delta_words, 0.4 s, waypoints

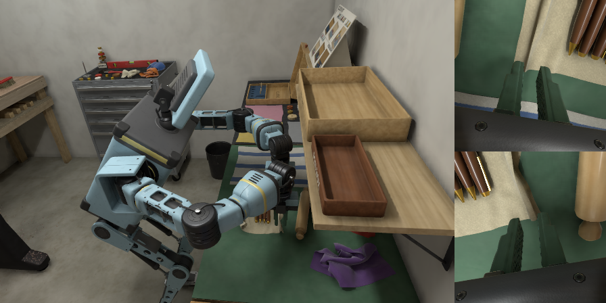R 125 785 798, 0 100 0, 99 0 -14, 18. L 151 786 983, 1 100 1, -99 0 17, 16. Base. Camera 833, -4 52 86, 100 8 0

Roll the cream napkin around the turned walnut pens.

R left 45 down 1 away 10 tipaway 0 close 3 L left 60 down 1 near 10 tipaway 0
